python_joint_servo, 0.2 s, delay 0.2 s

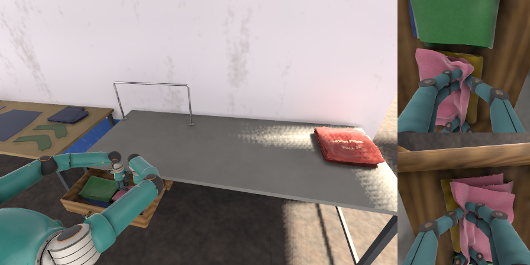R joints 94 37 -77 69 80 -76 -127, 593 -100 743, 4 0 -100, -100 0 -4, 1, tips 0 -8 145, 12 10 147, -12 10 146. L joints 100 26 -84 58 -94 74 55, 591 22 741, 3 0 -100, 100 1 3, 4, tips 0 10 146, 12 -10 146, -12 -11 146. Torso joints 416. Base. Camera -128 -669 1683, 80 23 -55, 24 -97 -6
right.servo_j([1.638, 0.654, -1.345, 1.200, 1.401, -1.330, -2.225])
right.gripper.move(0.001)
right.move_thumb(0.000, -0.008, 0.145)
right.move_index(0.012, 0.010, 0.147)
right.move_middle(-0.012, 0.010, 0.146)
left.servo_j([1.745, 0.448, -1.463, 1.010, -1.641, 1.290, 0.957])
left.gripper.move(0.004)
left.move_thumb(0.000, 0.010, 0.146)
left.move_index(0.012, -0.010, 0.146)
left.move_middle(-0.012, -0.011, 0.146)
torso.move(0.416)
base.move(0.000, 0.000, 0.000)

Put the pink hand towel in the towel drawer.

right.servo_j([1.634, 0.673, -1.351, 1.248, 1.362, -1.303, -2.185])
right.gripper.move(0.021)
right.move_thumb(0.000, -0.023, 0.145)
right.move_index(0.012, 0.022, 0.147)
right.move_middle(-0.012, 0.021, 0.146)
left.servo_j([1.746, 0.468, -1.480, 1.069, -1.688, 1.257, 1.013])
left.gripper.move(0.022)
left.move_thumb(0.000, 0.023, 0.145)
left.move_index(0.012, -0.022, 0.146)
left.move_middle(-0.012, -0.021, 0.146)
